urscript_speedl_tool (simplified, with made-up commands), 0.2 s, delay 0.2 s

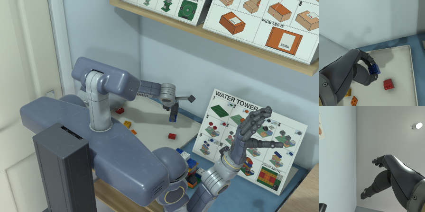R 316 699 883, 91 -42 -7, -40 -90 16, 96, tips 15 -12 123, 21 106 124, 4 106 125, -13 107 122, -28 104 102. L 71 1140 1523, 1 100 1, -15 1 -99, 25, tips 15 -26 124, 24 -66 125, 6 -67 125, -10 -42 57, -22 -40 52. Base. Camera 1229, 0 58 82, 100 -1 0

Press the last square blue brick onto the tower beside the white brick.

right: speedl(in_tool([0.000, 0.000, 0.000, 0.00, 0.00, 0.00]), a=5)
right: rq_move(0)
right: set_thumb([0.000, 0.000, 0.000])
right: set_index([0.000, 0.000, 0.000])
right: set_middle([0.000, 0.000, 0.000])
right: set_ring([0.000, 0.000, 0.000])
right: set_little([0.000, 0.000, 0.000])
left: speedl(in_tool([0.015, 0.211, -0.084, 0.02, -0.03, 0.34]), a=5)
left: rq_move(227)
left: set_thumb([0.000, 0.000, 0.000])
left: set_index([0.000, 0.000, 0.000])
left: set_middle([0.000, 0.000, 0.000])
left: set_ring([0.000, 0.000, 0.000])
left: set_little([-0.002, -0.005, -0.005])
set_base([0.000, 0.000, 0.00])
